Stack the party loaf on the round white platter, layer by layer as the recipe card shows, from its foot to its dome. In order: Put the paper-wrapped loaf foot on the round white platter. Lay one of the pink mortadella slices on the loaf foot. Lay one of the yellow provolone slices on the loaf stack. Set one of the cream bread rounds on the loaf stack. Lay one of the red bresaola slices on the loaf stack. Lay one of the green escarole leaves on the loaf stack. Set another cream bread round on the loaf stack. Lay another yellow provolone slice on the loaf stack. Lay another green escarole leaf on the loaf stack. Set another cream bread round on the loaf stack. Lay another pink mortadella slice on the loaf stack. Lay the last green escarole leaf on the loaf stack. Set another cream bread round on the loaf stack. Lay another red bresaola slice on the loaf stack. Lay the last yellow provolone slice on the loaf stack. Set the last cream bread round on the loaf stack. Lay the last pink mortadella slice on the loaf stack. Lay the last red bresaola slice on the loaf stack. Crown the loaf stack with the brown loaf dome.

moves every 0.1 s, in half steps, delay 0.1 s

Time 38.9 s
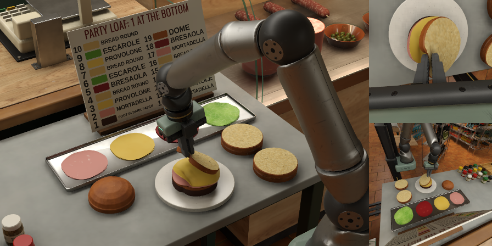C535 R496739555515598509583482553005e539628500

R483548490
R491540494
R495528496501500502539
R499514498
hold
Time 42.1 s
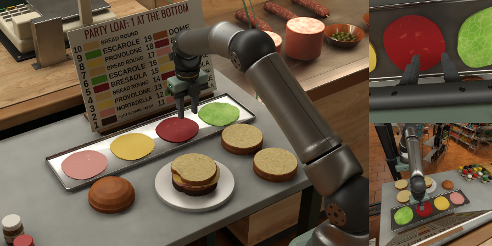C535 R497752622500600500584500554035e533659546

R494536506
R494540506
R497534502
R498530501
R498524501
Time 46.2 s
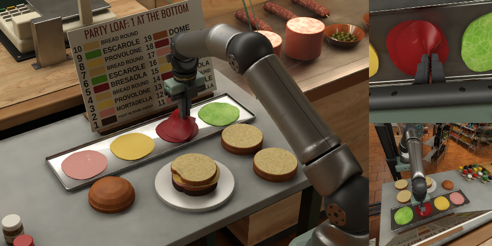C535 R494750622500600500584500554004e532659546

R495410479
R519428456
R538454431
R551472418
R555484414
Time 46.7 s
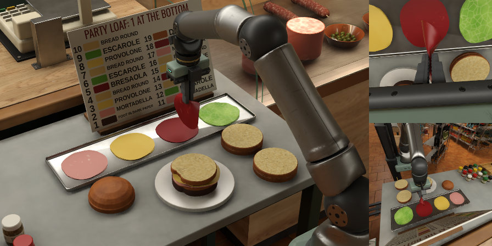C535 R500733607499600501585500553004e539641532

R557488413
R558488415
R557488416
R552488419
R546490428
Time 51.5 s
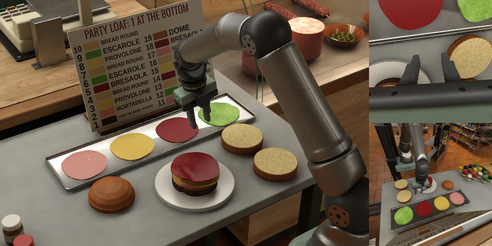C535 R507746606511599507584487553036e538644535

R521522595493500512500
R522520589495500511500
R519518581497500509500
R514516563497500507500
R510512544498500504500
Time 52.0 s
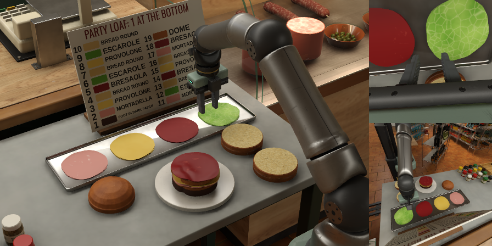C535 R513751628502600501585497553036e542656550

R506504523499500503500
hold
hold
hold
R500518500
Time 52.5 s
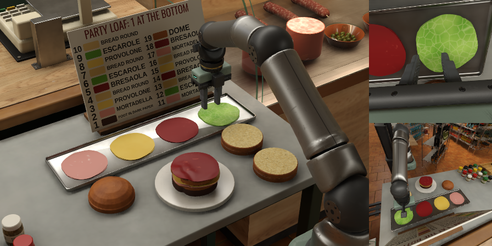C535 R514752634500600500585500553036e544661555

R499534503
R501540504
R501534502
R500526500
R500522500
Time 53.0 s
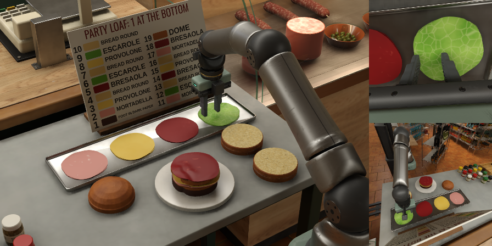C535 R514760635500600500585500553036e543665557

R500512500
hold
hold
hold
R500502500500500500497
hold
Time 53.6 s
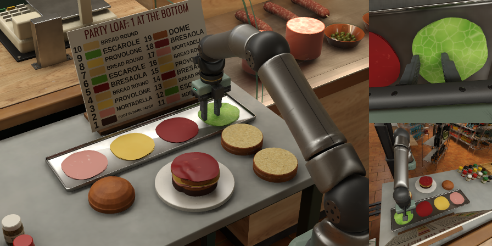C535 R514763635500600500585500553036e542666558

R500502500500500500497
hold
R500502500500500500496
hold
hold
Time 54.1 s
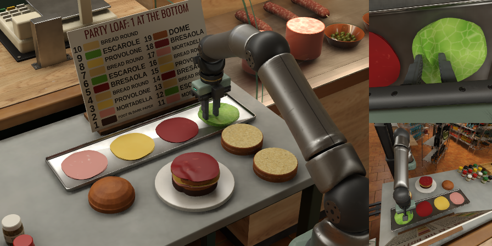C535 R514763635500600500585500553026e542666558

hold
hold
R500500500
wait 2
R500500500500500500490
R500500500500500500490
R500500500500500500490
R500500500500500500494
hold
R500500500500500500497
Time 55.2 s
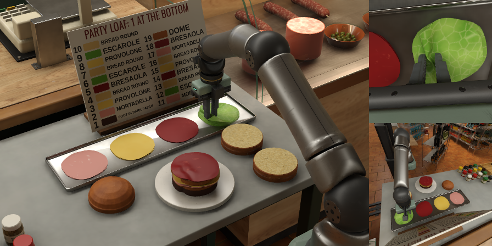C535 R514763635500600500585500553011e542666558

hold
R500498500500500500503
R500496500
R500496500
R500496500500500500495
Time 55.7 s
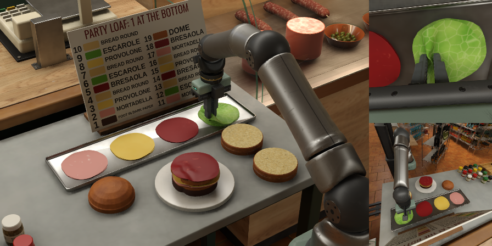C535 R514762635500600500585500553010e543665557

R500496500500500500495
hold
hold
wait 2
R501486502
R502468503
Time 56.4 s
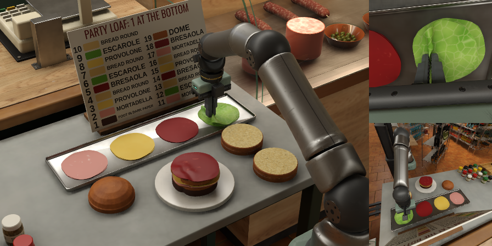C535 R514761635500600500585500553003e543664557

R509448506
R516434509
R517418508
R515412497
R513426465e521442464
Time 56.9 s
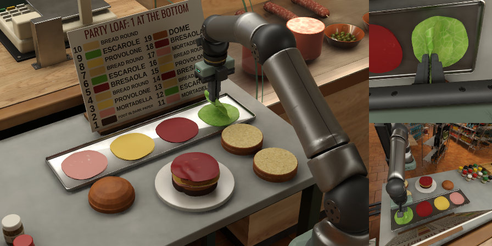C535 R517746636500600501585500553003e545659555

R508448430
R506466409
R503480401
R504486398
R504486398
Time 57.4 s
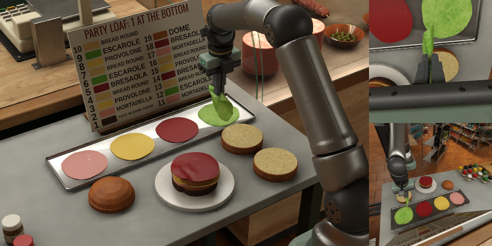C535 R519732615500600501585500553003e551637534

R504486398
R504486398
R504486403
R505486407
R504488417
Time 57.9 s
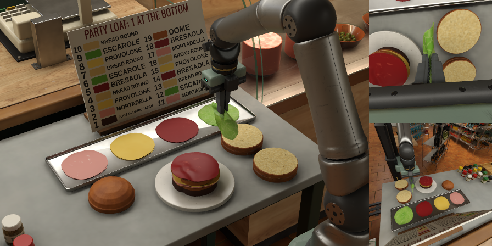C535 R521728587500600501585500553003e558624514

R503490430
R501494448
R501494463
R501498480
R500498493
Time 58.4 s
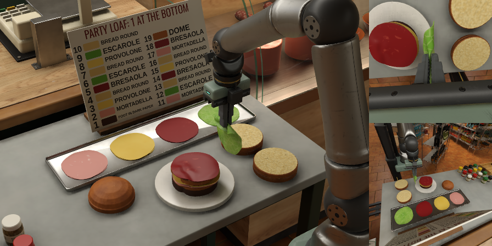C535 R521726571500600501585500553003e563620505

hold
hold
hold
hold
R497502499
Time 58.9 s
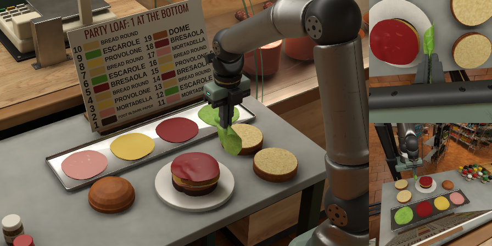C535 R521726571500600500585500553003e563620505

R482510491
R464520479
R453526469
R448530465
R445534465
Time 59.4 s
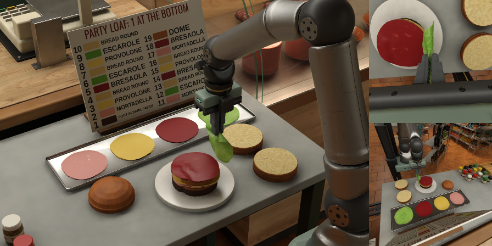C535 R513730566500600500585500553003e558622506

R446536466
R449536467
R450538469e471514515
R455540473
R464538479
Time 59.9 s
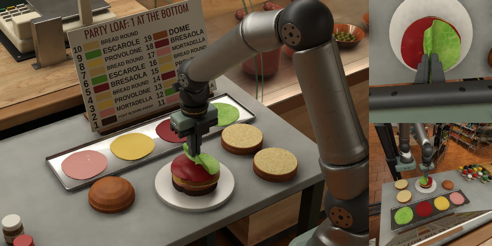C535 R500740557500600500585499553003e551625508

R482534488
R499528498498500501533
R504516502
hold
hold
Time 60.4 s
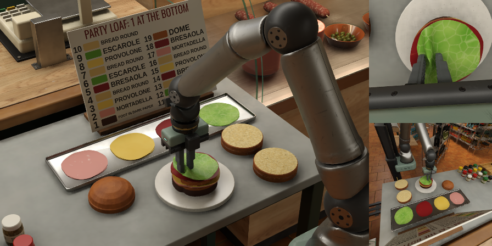C535 R495748555500600500585500553036e546628511

hold
hold
hold
R507474503502500499500
R518450505502500499508
R549458512502500496500
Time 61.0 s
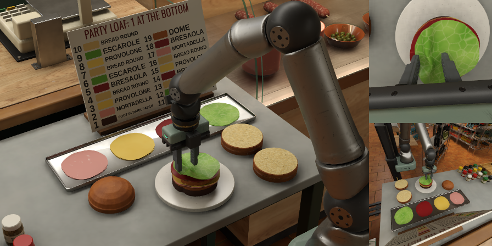C535 R496744555500600500585500553038e547627510

R582482522504500492500
R597498526506500491500
R602506525506500491500
R601514528506500491500
R598520528505500489500
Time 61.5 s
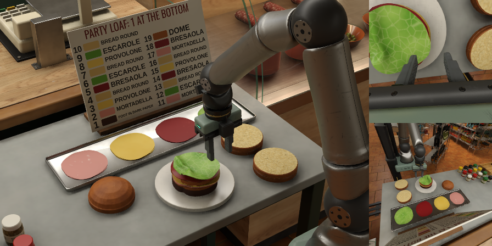C535 R523742562508600506584491553044e559622506

R592526525503500491500
R582528522504500492500
R566522516506500494500
R547516512504500495500
R524508508
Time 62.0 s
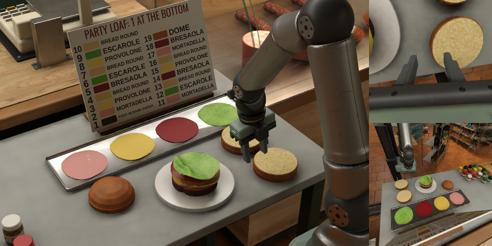C535 R543748567514599509583483553044e561622508

hold
hold
R499500498
R500504500
R505524504
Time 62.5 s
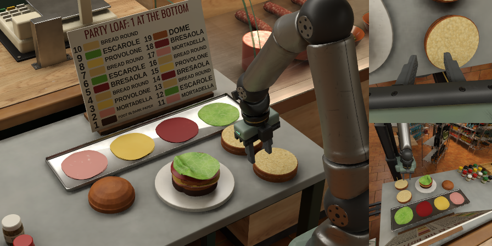C535 R544748568514599509583483553044e561622508

R510544508
R509550506
R507544503500500500490
R505526504
R506508506500500500482
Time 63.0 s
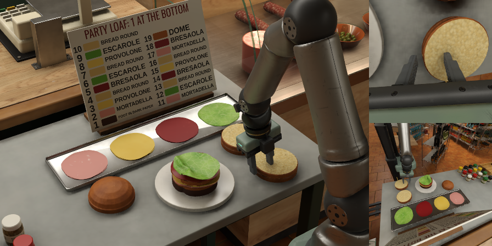C535 R546759569515599509583483553034e555626516

R508502504
R508502504500500500492
R509502506e509500506
R509500506500500500493e510500508
R509500506
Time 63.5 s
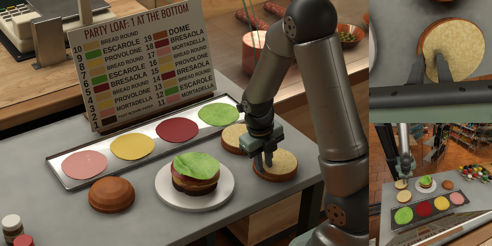C535 R549760570515598509583483552013e556626518

R507500503
R504500502
hold
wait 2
R500500500500500500497
R501496502500500500496
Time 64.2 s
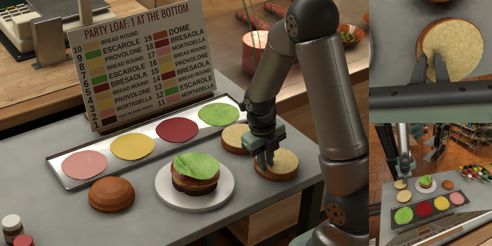C535 R550759571515599509583483553013e557626518

R503488501500500500509
R504476502500500500497
R509460506500500500497
R513446508500500500497
R516436509500500500497
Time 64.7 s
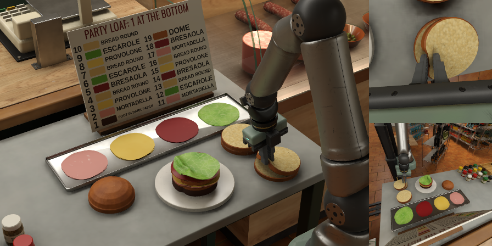C535 R551752572515599509583483553010e562623513

R517426510
R512418511
R501416509
R464428500
R427444489
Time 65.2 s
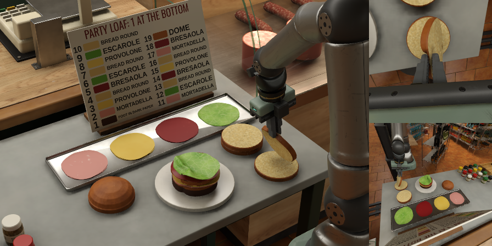C535 R554733574514599509583483553006e570619502

R408458482
R406468482
R411474483
R419476484
R432480485
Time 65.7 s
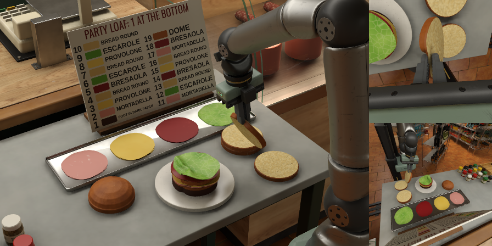C535 R528720570515598509583483552006e565619500

R442486489
R453490491
R466494492
R481498496
R494500499
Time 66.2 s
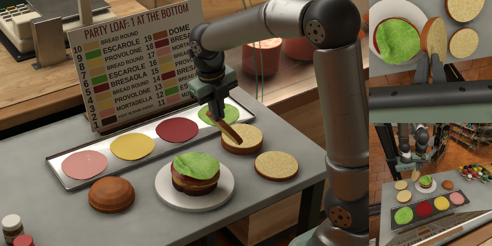C535 R515717567515598509583483553006e561620501

hold
hold
hold
hold
R499500498
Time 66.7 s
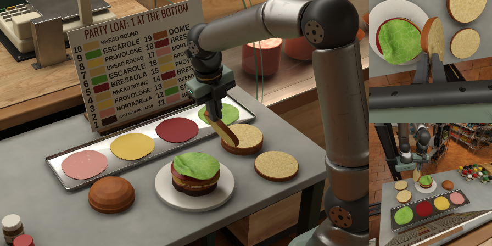C535 R515717567515598509583483552006e561620501

R488508493
R477518487
R467526479
R460530474
R457532471e477508513
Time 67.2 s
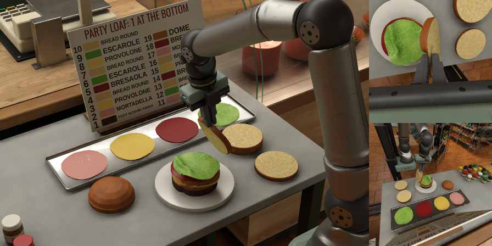C535 R509722563515598509583483552006e557621502

R455534473
R459536475
R460540474
R465544477
R470548481
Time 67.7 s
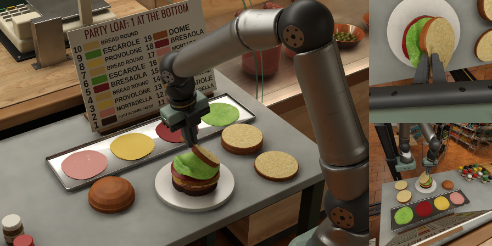C535 R498731557515598509583483552006e550624505

R477550487
R483548490
R491538494
R498528497500500500538
R500514500
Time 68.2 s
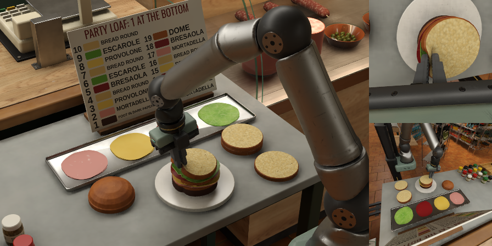C535 R493744553515598509583482553006e542628508

R500504500
hold
hold
hold
R496482498
R492464496
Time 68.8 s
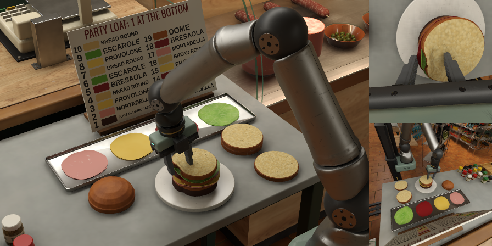C535 R493745553515598509583482552044e541628508

R487446499
R483442511499500503497
R472474541498500504500
R462510572496500505497
R456532585494500506500
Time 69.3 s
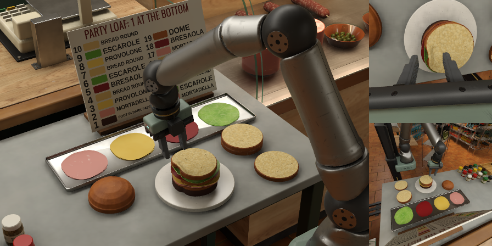C535 R487735559513599508584485553037e540630511

R458534584496500508500e464548568
R456534585496500508500
R457536587496500508500
R456536585498498508500
R458534584498498508500
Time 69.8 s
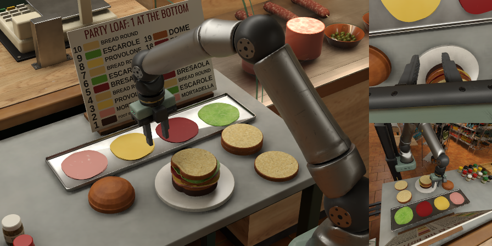C535 R475744582506600503584493553037e530645529

R459532578496500508500
R463530573497500507500
R470524559499500506500
R478518539499500506500
R489508519499500503500
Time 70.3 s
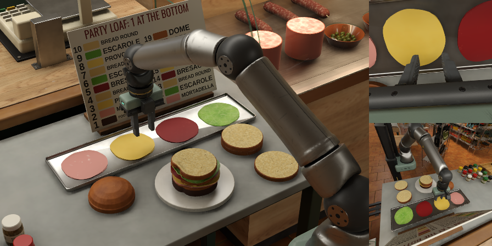C535 R466751601501600500584499553037e525660541

R497502507
hold
hold
R500520500
R498540501
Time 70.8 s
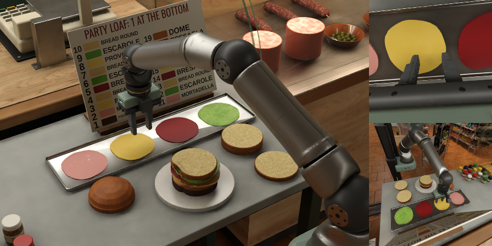C535 R464753603500600500585500553037e524663543

R498544501
R500538500
R500532500
R500526500
R500516500
